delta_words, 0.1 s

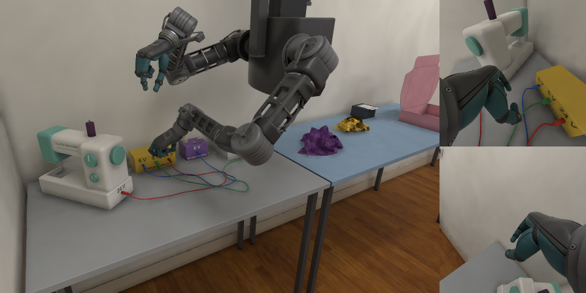R -193 184 834, -15 97 -20, -59 -25 -76, 10, tips 15 29 125, 15 65 125, 6 43 74, -10 40 66. L -230 525 1102, -16 93 34, 86 -4 52, 19, tips 17 -23 107, 17 -71 108, 6 -43 74, -10 -40 66. Base. Camera 1443, 0 40 92, 100 -1 0

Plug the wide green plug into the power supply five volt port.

R right 0 tipaway 0 open 1t500500499i500500500m500500500r500500500 L right 15 up 27 near 25 tipaway 0 open 1t500500500i500500500m500500500r500500500 B500500500
